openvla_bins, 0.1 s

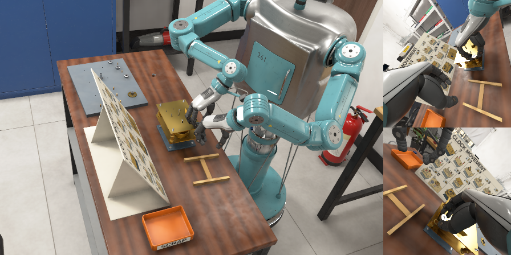R 24 -18 1377, -17 73 66, -89 17 -42, 16, tips 15 31 124, 24 61 126, 6 63 125. L 62 47 1229, -12 72 68, 92 35 -21, 33, tips 16 -23 124, 21 -71 126, 4 -71 126. Base. Camera 1892, 12 -72 -68

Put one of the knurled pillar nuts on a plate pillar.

128 128 128 128 128 128 53 128 128 128 128 129 128 128 127 128 128 128 128 128 128 128 90 128 128 128 128 128 128 128 128 128 128 128 128
